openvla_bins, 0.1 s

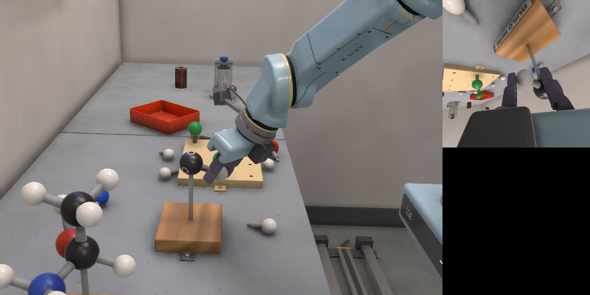R 8 39 855, -48 72 51, -59 17 -79, 37. Base. Camera 475, 3 -93 -37

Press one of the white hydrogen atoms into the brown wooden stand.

130 125 128 128 128 128 130 128 128 128
